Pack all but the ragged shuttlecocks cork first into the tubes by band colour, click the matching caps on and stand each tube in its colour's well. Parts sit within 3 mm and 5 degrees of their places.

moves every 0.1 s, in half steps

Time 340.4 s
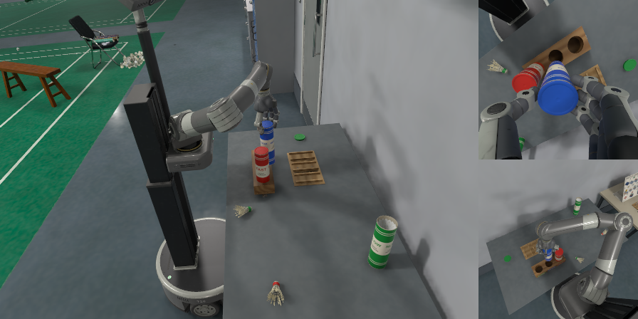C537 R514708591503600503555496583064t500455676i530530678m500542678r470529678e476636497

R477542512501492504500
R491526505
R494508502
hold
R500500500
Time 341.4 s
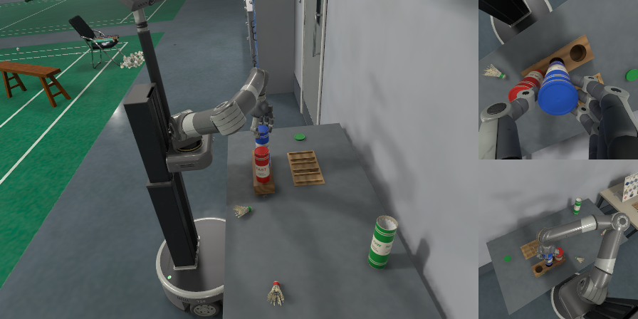C537 R509714594501600503552496585064t500455676i530530678m500542678r470529678e478640497

R484508510
R487506507
R495506504
R499506503
R500508500
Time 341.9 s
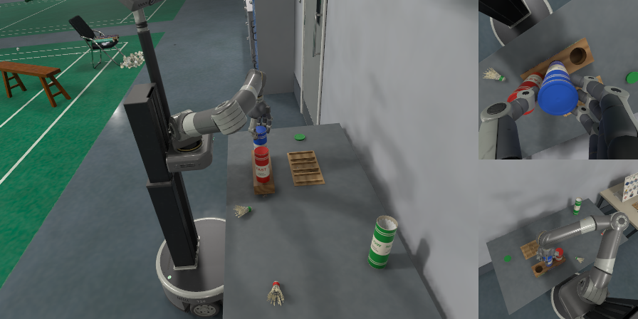C537 R507716595501600503552496585064t500455676i530530678m500542678r470529678e479640498

R500508500
R498508501
R498508501
R500506500
hold
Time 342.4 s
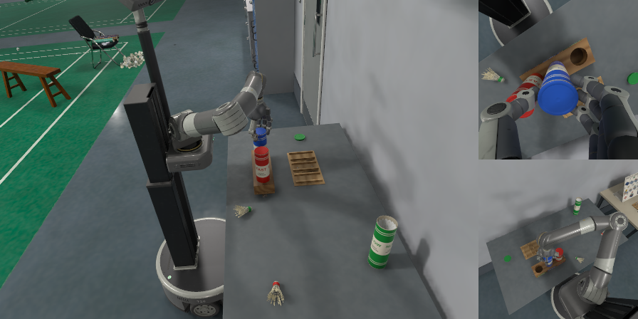C537 R507719595501600503552497585064t500455676i530530678m500542678r470529678e480641498

hold
hold
R500516500500498500500
R500534500e515526499
R502542499e517530500
R501540502e515526501
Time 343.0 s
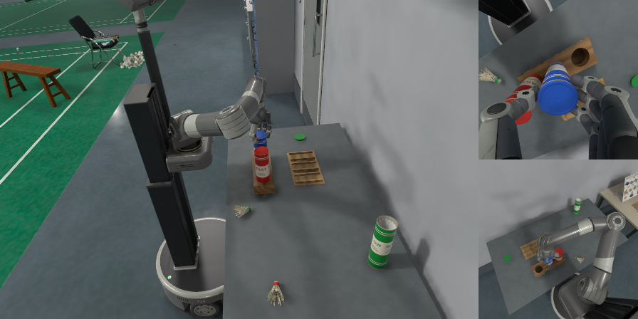C537 R507725595501600503552497586064t500455676i530530678m500542678r470529678e482645498

R498532501500500500500e511520502
R500524500e509516501
R502514499
R500506500
hold
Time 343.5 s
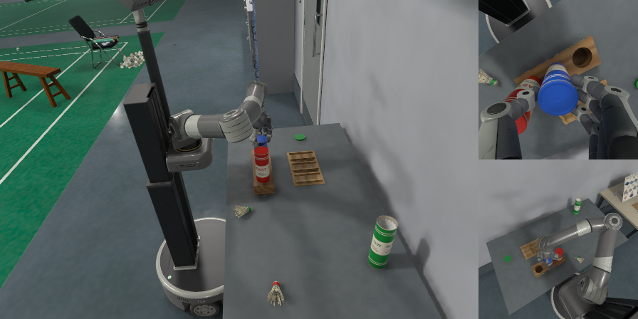C537 R507730595501600503552497586064t500455675i530530678m500542678r470529678e484649498

hold
R499506498t500510499i500494499m500495500r500495499
Rt500499500i500499500m500499500r500499500
Rt500498500i500501500m500501500r500501500
Rt500497500i500503500m500503500r500503500
R500504500t500497500i500504500m500504500r500504500
Rt500493500i500513500m500508500r500513500
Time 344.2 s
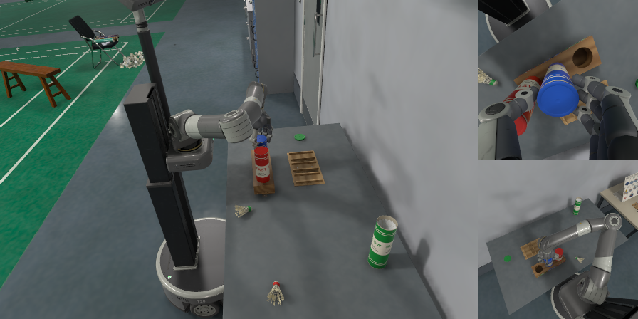C537 R507731595501600503552497586070t500452676i530533678m500545678r470532678e484649498

Rt500485500i500524500m500515500r500525500
Rt500489500i500521500m500511500r500522500
Rt500495500i500513500m500505500
hold
hold
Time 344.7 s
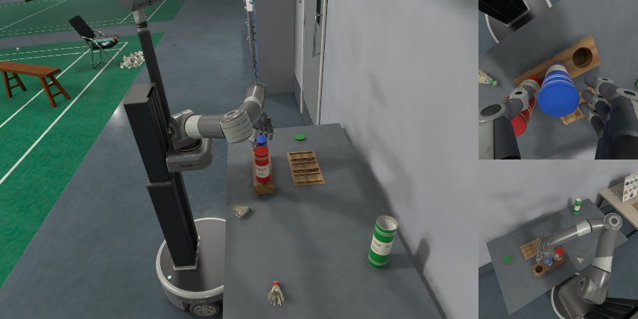C537 R507731595501600503552497586093t500441676i530556678m500557678r470556678e484649498

hold
R500480500
R500446500500502500500
R508426512498508501500
R525428536498516501500e506442542
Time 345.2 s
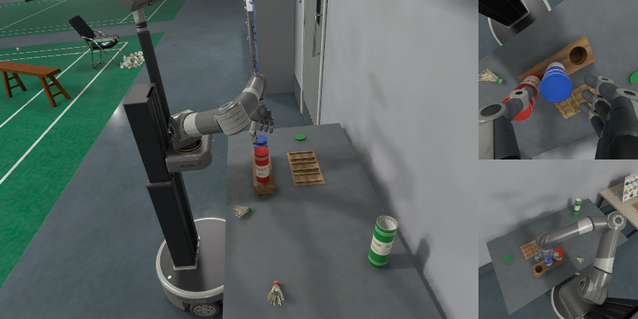C537 R509719597502600503555497583092t500441676i530556678m500556678r470556678e482641499

R546452560500522500500e531456563
R561486576500526500500e553472579
R565514583500526500500
R566528585500524500500
R564536581502524499500
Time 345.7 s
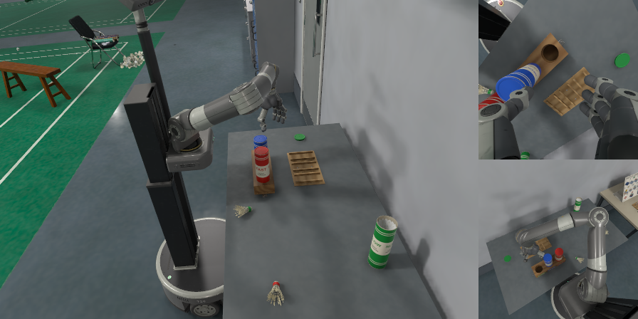C537 R525719619501600501573499568092t500441676i530556678m500556678r470556678e495634522

R562540580501526497500
R562544580501526497500
R562546580501524497500e545534582
R561548576501524497500e542540578
R561552576501526497500e537540580
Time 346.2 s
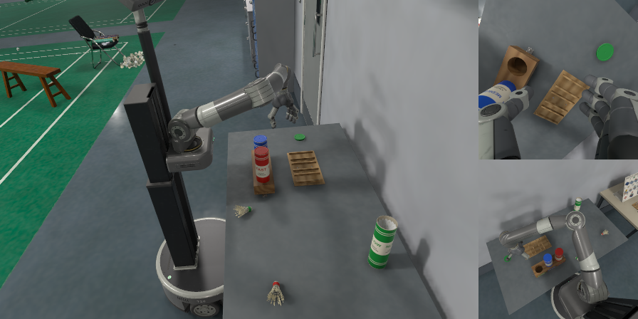C537 R542731640501600501588499548092t500441676i530556678m500556678r470556678e509641546

R559554577503526497500e531542582
R559556577501524496500e525548584
R559558573501524496500
R557560573501526497500
R557562571501526497500
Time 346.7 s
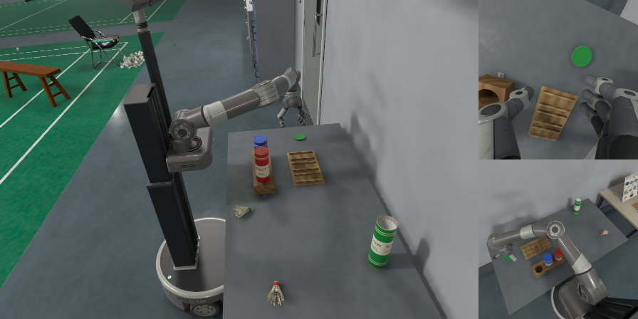C537 R558746661501600500597499526092t500441676i530556678m500556678r470556678e515655572

R557566571501524497500
R553570566502524495500
R549570561501524496500
R539568552501522496500
R524568532501518496500
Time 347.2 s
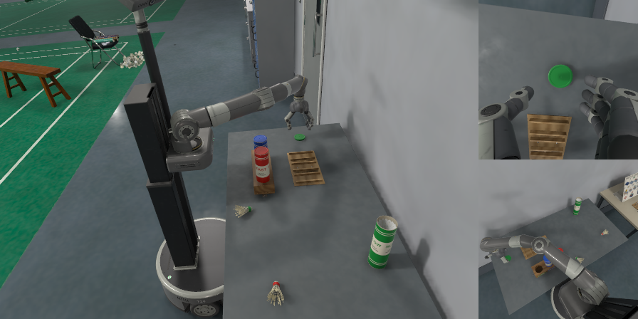C537 R571764678502600499600499504092t500441676i530556678m500556678r470556678e513674598

R513558514501514496500
R508536504501508497500
R503516501501504497500
hold
hold
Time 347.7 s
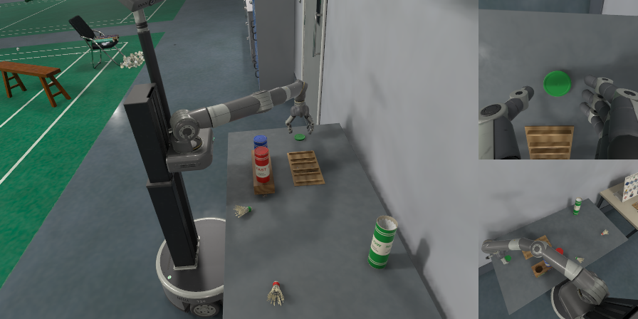C537 R572771679503600499600497498092t500441676i530556678m500556678r470556678e511680603

hold
R502526499
R502548499
R500550500
R500534500502500499500
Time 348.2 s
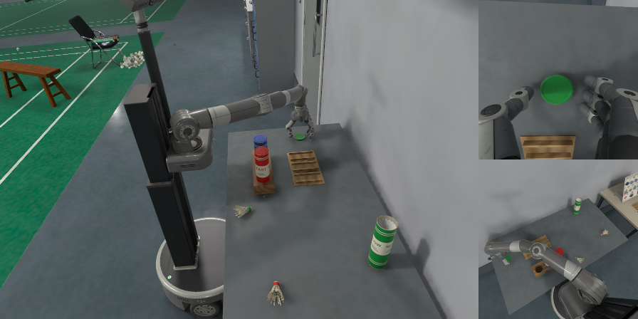C537 R572779679503600500600497498092t500441676i530556678m500556678r470556678e511685604

R500520500
R501510497
R500504500
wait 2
Rt500509500i500492500m500492500r500491500
Rt500513500i500489500m500488500r500488500
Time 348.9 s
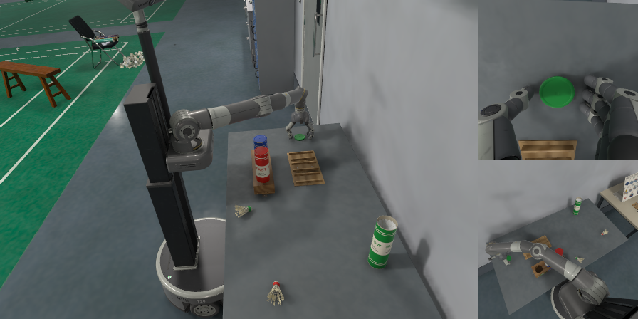C537 R572781679503600500600497498090t500442676i530555678m500555678r470555678e511686604

Ri500488500m500488500r500488500
Rt500512500i500490500m500490500r500495500
Rt500505500i500495500m500495500r500495500
Rt500505500i500496500m500496500r500496500
Rt500501500i500499500m500499500r500499500
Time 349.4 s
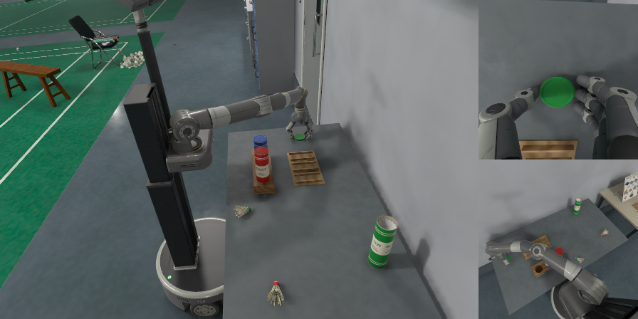C537 R572781679502600500600498498067t500452676i530542678m500542678r470542678e511686604

Rt500510499i500495499m500495499r500497499
Rt500518497i500491498m500491498r500493499
Rt500522496i500490498m500489498r500491499
Rt500517497i500494499r500494499
Rt500513498i500496500m500486499r500496500
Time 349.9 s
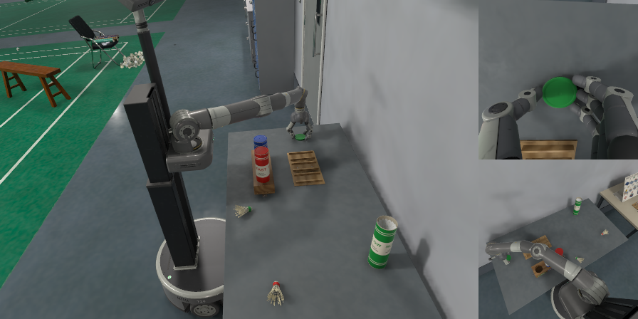C537 R572781679503600500600497498063t500459675i530534677m500545678r470535677e511686604

Rt500508499i500498500m500487499r500499500
Rt500505499i500500501m500489499r500501500
Rt500503500i500501500m500490499r500503500
R500486500500498500500t500502500i500502500m500491499r500504500
R498454501500496500500t500501500i500503500m500492499
R483428506500494500500t500501500i500502500
R457424517500488500500
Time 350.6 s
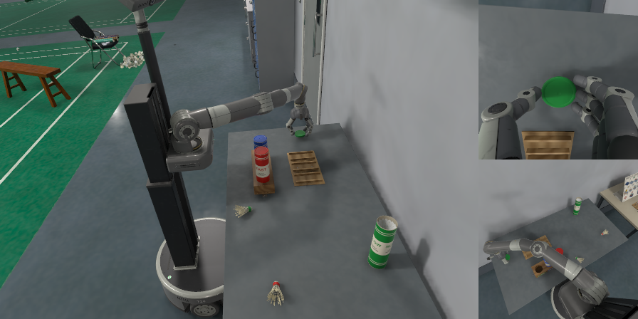C537 R571772680503600501600497501065t500456676i530536677m500544678r470539677e512680602

R436432529500484500500t500503500m500491499r500500501
R425438533498484501500t500506499i500499500m500491499r500499500
R420444532499484503500i500498500m500491499r500498500
R419448535499484503500
R417452535499484503500i500499500m500492499
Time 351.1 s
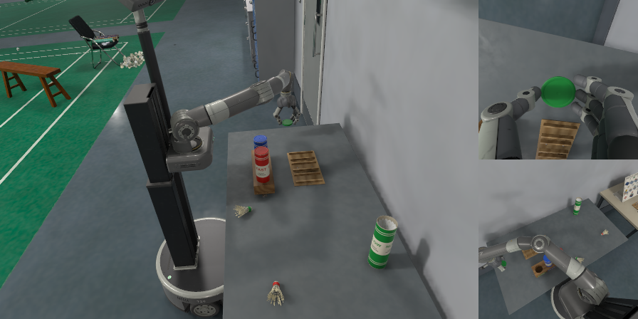C537 R551755688504600501599496516064t500456676i530535677m500543678r470538677e512664598

R415454536501484502500m500493499
R415454536501484502500t500504500i500501500r500501500
R415454536499484503500
R415456536498484501500t500503500
R413458537500484500500m500494500
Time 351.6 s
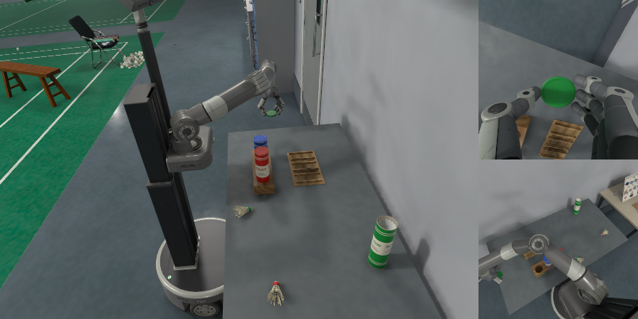C537 R527743698503600501595497531064t500455676i530536677m500543678r470538677e507654602

R415456536501484502500e483478523
R415456536499486503500t500505499m500493499e480480528
R415458536499492503500e475476532
R416456538
R425458533
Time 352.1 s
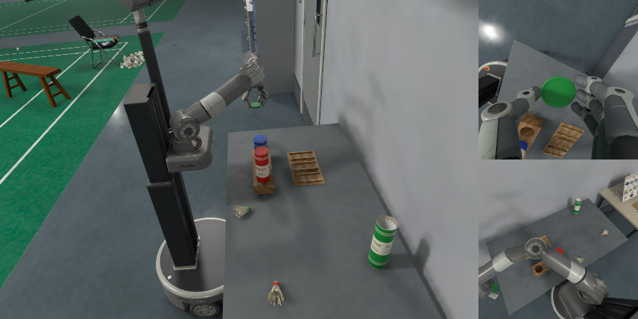C537 R503731708502600502591497540064t500456676i530536677m500543678r470538677e501646609

R435464527500500500500
R455474518
R479488507
hold
hold
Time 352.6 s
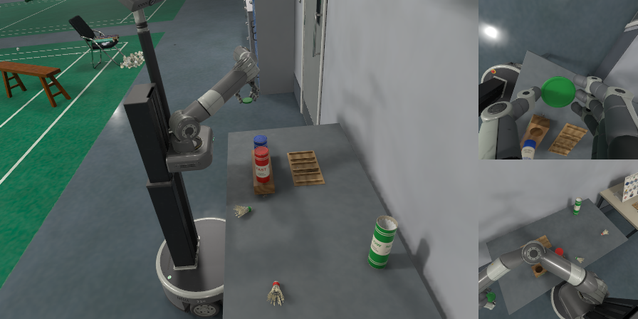C537 R493725712503600501591497540064t500456676i530536677m500543678r470538677e496642613

hold
B500500498
R500500500 B500500493
B500500487
B500500480
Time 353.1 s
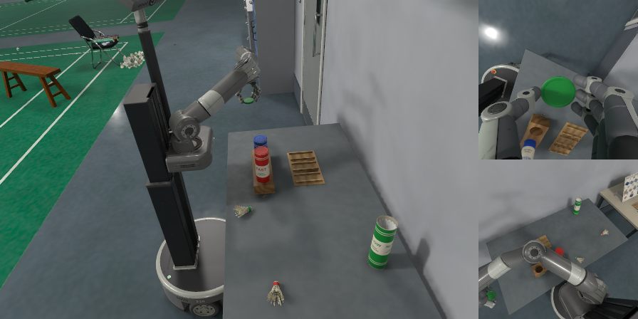C537 R496725711503600501592497538064t500456676i530536677m500543678r470538677e497642612

B500500474
R502498499 B500500467
B500500461
R501500497 B500500456
R501500497 B500500451
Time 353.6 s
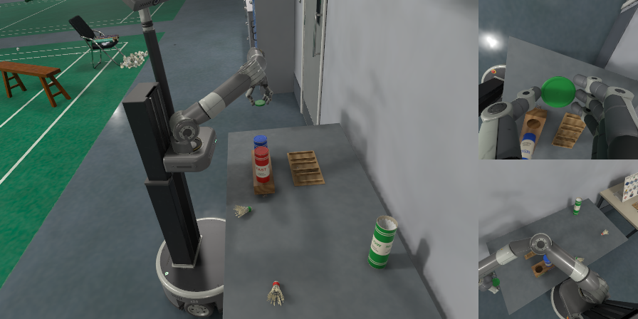C537 R515725697503600501597497526064t500456676i530536677m500543678r470538677e503642599

B500500445
B500500440
B500500435
R501500497 B500500431
B500500428
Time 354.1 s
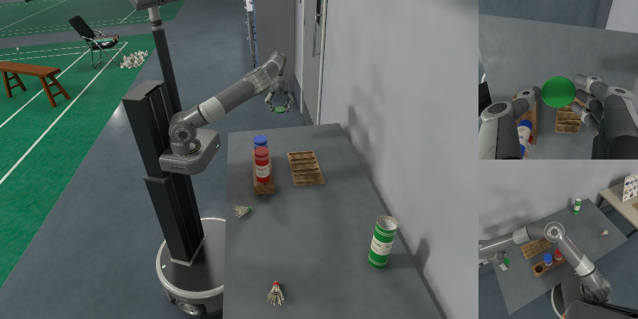C537 R544725668503600500600497502064t500456676i530536677m500543678r470538677e508642575

B500500425
B500500422
B500500420
B500500419
B500500418
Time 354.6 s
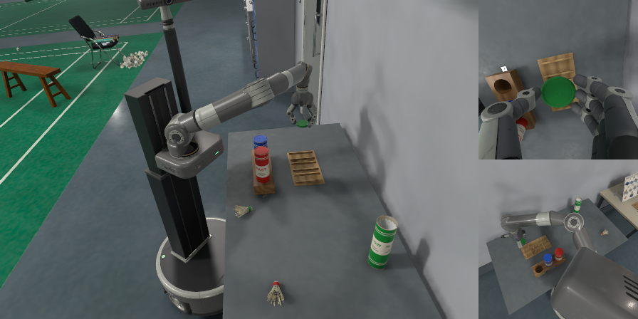C537 R568725622503600500596497473064t500456676i530536677m500543678r470538677e507643545

B500500417
B500500417
B500500417
B500500418
B500500420
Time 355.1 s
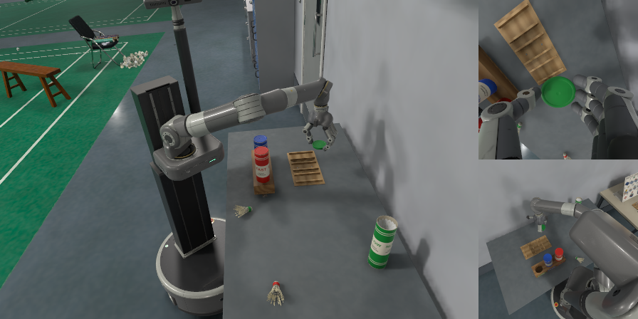C537 R578725569502600499583497444064t500456676i530536677m500543678r470538677e496643514

B500500423
B500500426
B500500428
B500500432
B500500436
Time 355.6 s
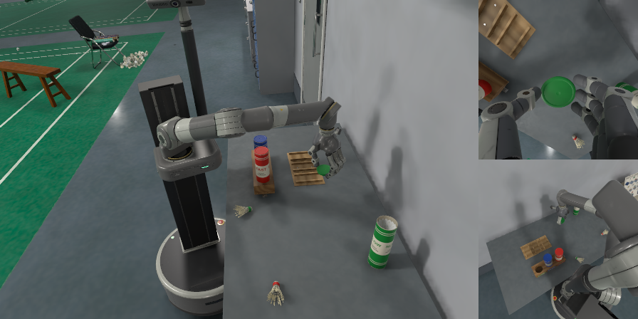C537 R572725520502600498563497423064t500456676i530536677m500543678r470538677e478643491

B500500441
B500500445
B500500451
R501498502 B500500457
B500500462
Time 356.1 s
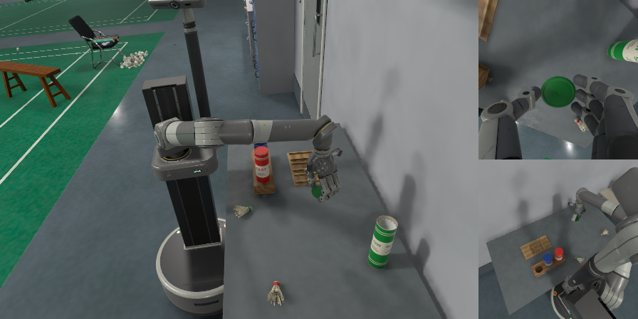C537 R560725488502600498547497412064t500456676i530536677m500543678r470538677e462642478

R501500502 B500500468
B500500475
B500500482
R501500502 B500500488
R501500504
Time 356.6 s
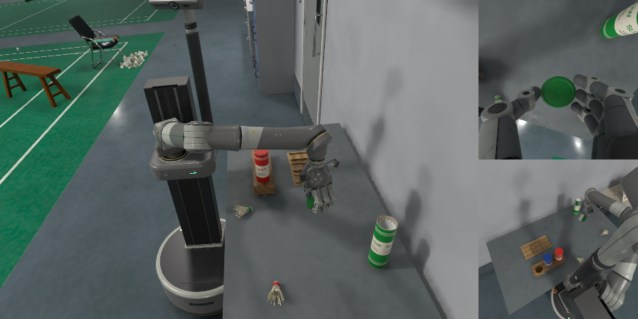C537 R553725475502600498539497408064t500456676i530536677m500543678r470538677e454643474

B504500499
B512500500
B521500501
B531500501
B540500501
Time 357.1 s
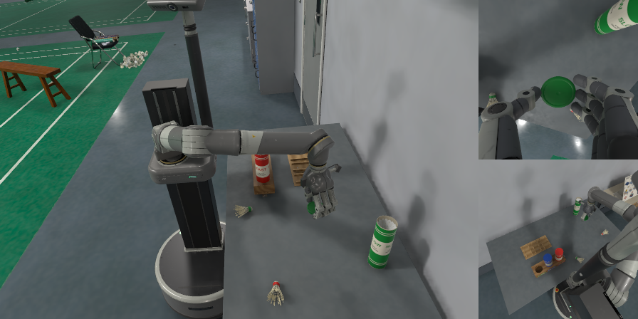C537 R553725466501600497538497408064t500456676i530536677m500543678r470538677e454642465

B547500501
B554500501
B560500501
B563500501
B566500501
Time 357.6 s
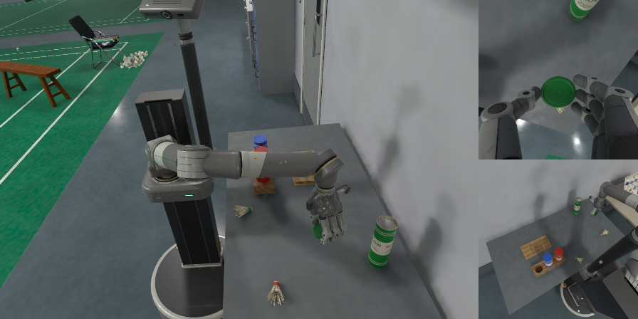C537 R553725436501600498539497408064t500456676i530536677m500543678r470538677e454642435

B567500501
B567500501
B565500501
B561500501
B557500500
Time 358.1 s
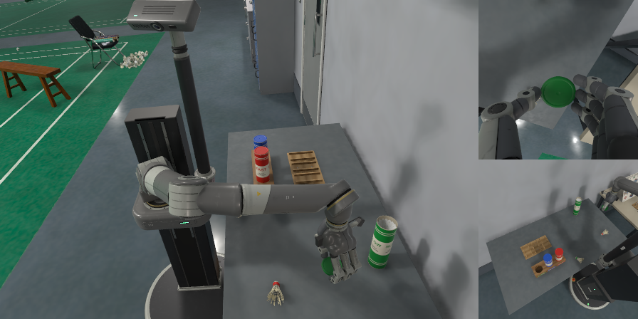C537 R553725400501600498539497408064t500456676i530536677m500543678r470538677e454643399

R499498503 B551500500
B544500501
B535500501
B526500500
B517500500
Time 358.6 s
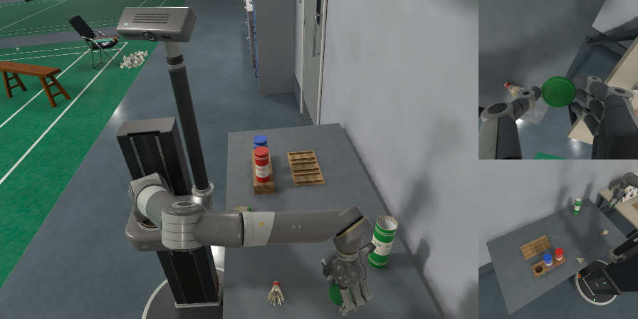C537 R553725378501600498539497408064t500456676i530536677m500543678r470538677e454642377

hold
B501500504
B499500511
B500500520
B500500529
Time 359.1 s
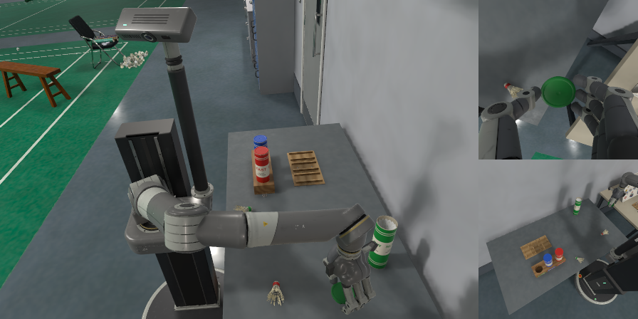C537 R556725382502600498542497409064t500456676i530536677m500543678r470538677e457642376

R501500502 B500500537
B500500545
R501500502 B500500552
R501500502 B500500559
B500500565
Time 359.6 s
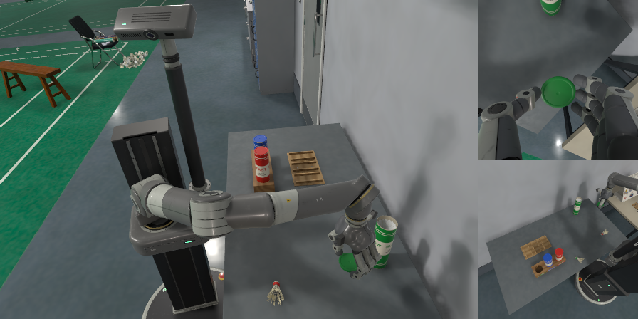C537 R569725410502600498558497418064t500456676i530536677m500543678r470538677e473642387

R501498502500498500500 B500500570
B500500573
B500500576
R498500501 B500500579
B500500580
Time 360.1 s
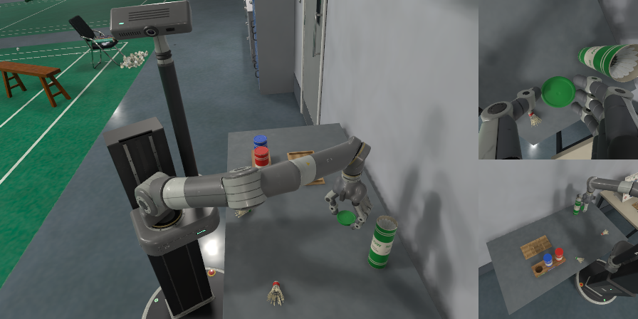C537 R578725459502600499579498439064t500456676i530536677m500543678r470538677e492643409

B500500581
B500500580
B500500578
B500500575
B500500572
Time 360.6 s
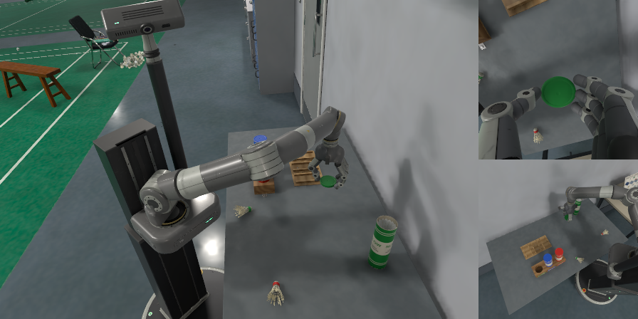C537 R572725510503600499594497465064t500456676i530536677m500543678r470538677e505643438

B500500567
B500500562
B500500556
B500500549
B500500542
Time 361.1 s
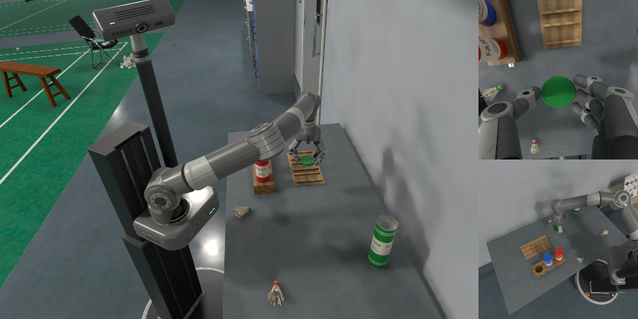C537 R557725547503600500599497488064t500456676i530536677m500543678r470538677e508643461

R501498497 B500500534
B500500526
R501500497 B500500517
R501500496 B500500508
hold
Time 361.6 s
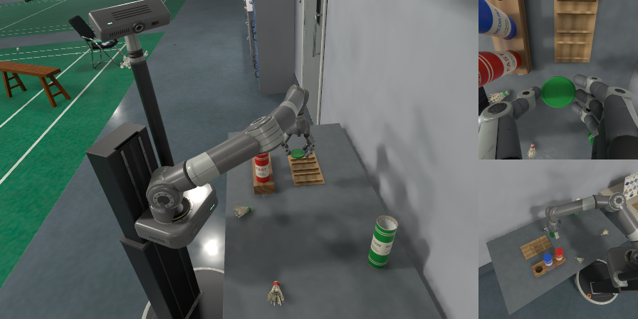C537 R549725559503600500600497496064t500456676i530536677m500543678r470538677e508642469

hold
R500500500
hold
hold
R517494469500498500500
R533490436500496500500
